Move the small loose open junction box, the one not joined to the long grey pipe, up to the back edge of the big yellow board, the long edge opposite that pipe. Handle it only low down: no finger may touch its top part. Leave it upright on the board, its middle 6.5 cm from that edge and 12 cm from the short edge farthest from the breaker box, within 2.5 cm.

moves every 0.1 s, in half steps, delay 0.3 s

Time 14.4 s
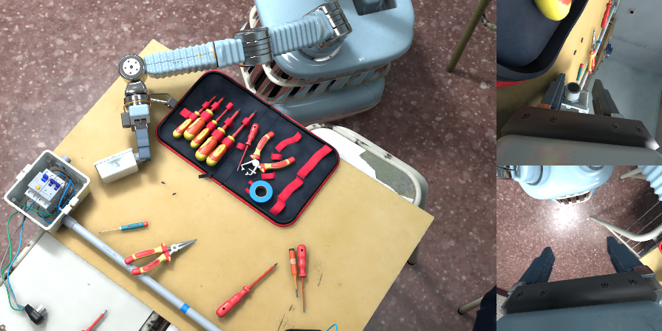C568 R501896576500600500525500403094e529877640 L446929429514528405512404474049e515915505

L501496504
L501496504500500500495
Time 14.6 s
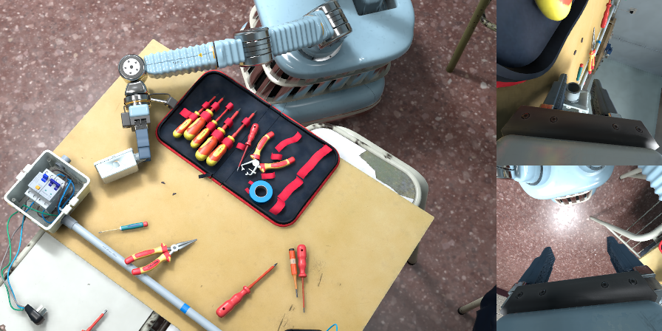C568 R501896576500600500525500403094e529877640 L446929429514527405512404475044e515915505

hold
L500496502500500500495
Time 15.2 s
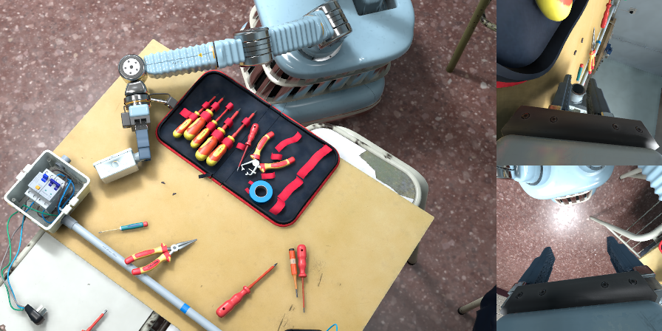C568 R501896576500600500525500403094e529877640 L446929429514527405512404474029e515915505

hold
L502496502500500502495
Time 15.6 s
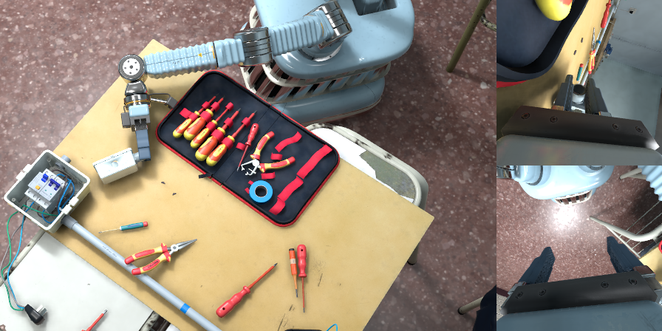C568 R501896576500600500525500403094e529877640 L446929429514527405512404474024e515915505

hold
hold
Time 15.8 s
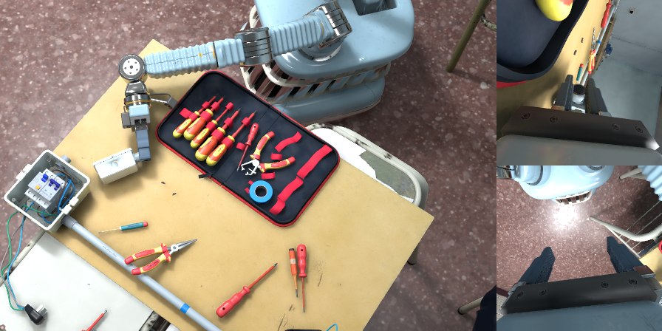C568 R501896576500600500525500403094e529877640 L446929429514528405512404474024e515915505

hold
L501488504
L501476504
L507460503
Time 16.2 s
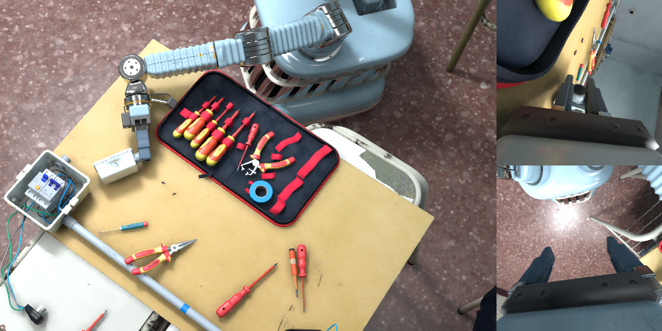C568 R501896576500600500525500403094e529877640 L446929429514527405512404474024e516915505

L518448499503498504500
L526446499503496506500
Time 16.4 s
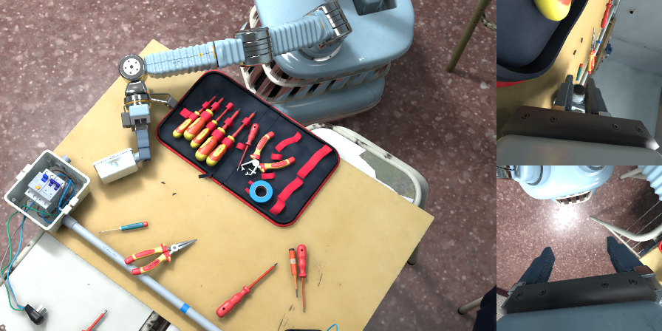C568 R501896576500600500525500403094e529877640 L446928429514527405512404474024e515915505

L530454498503496507500
L524470500503496506500
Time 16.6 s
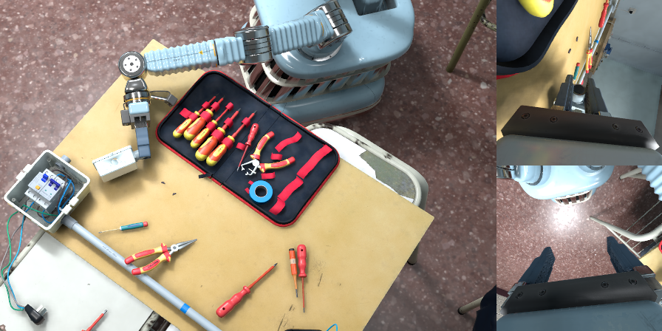C568 R501896576500600500525500403094e529877640 L447924429514528405512404474024e515914506

L514484499
hold
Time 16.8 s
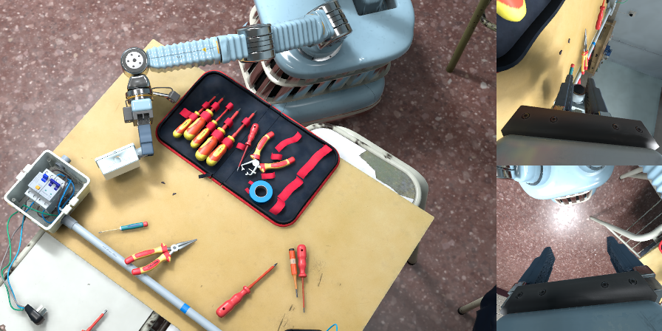C568 R501895576500600500525500403094e529877640 L449919429515530406515405473024e517912506

hold
hold
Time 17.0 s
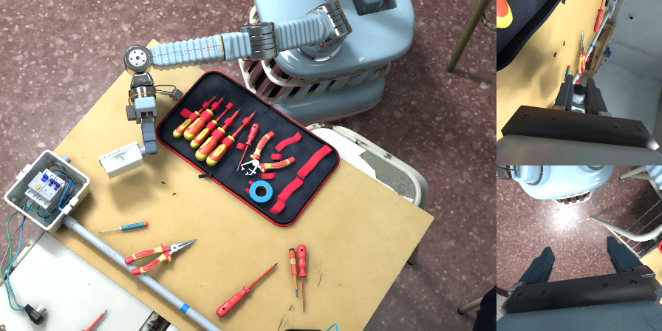C568 R501895576500600500525500403094e529877640 L451917429515531406517406472024e518910506

L520492500503498504500
L542488498506494509500
L572482495511490516500
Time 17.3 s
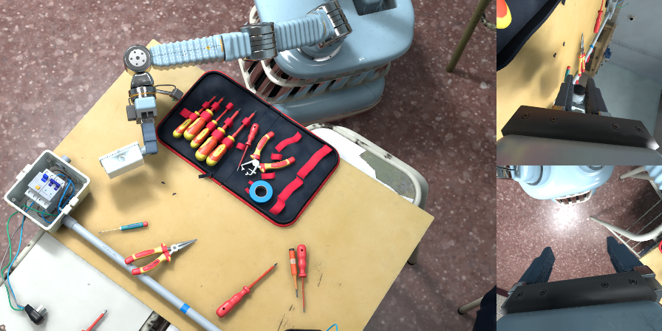C568 R501896576500600500525500403094e529877640 L451917429516531406517406471024e518911506

L592482493516486521500e575456478
L608486492521484525500e588454479
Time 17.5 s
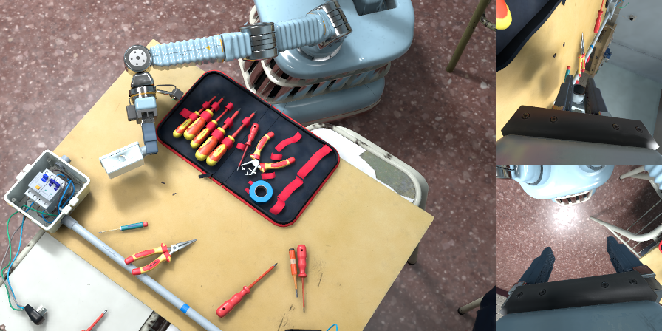C568 R501896576500600500525500403094e529877640 L452917429516532407517406471024e519910506

L612494491521482527500
L612500491521482527500
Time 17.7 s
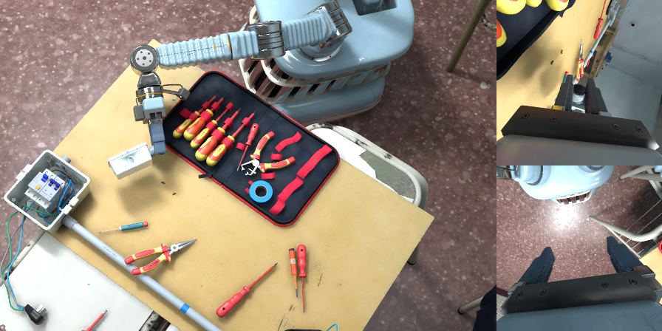C568 R501896576500600500525500403094e529877640 L459916428517535408523408469024e525906505

L612502491522480528500
L612502491524480528500
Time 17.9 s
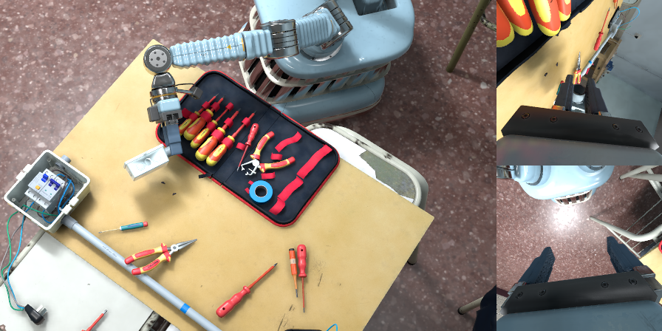C568 R501895576500600500525500403094e529877640 L469915427519543412532412464024e534901502

L612502491524480528500
L610504491521482527500
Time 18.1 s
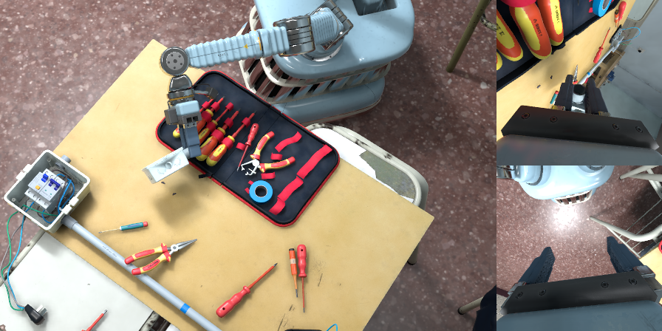C568 R501895576500600500525500403094e529877640 L480915426520551416542418460024e543896502

L608504492521482527500
L608502492522482528500
